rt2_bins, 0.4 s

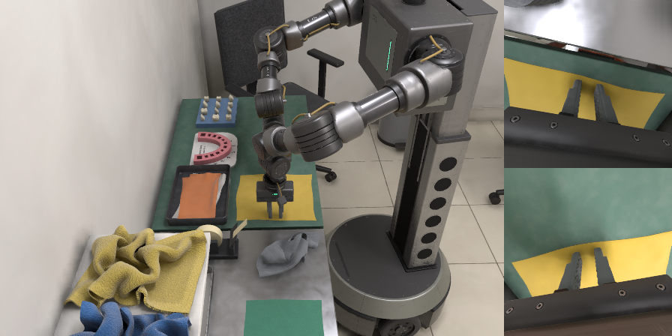R 459 16 14, -1 0 -100, -99 17 1, 21. L 493 206 14, 0 -1 -100, 99 -17 0, 21. Base. Camera 673 1298 1096, -8 -77 -63, -99 14 -5

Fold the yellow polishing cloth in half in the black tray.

0 128 128 128 128 127 128 213 128 128 127 128 127 128 215 128 128 128
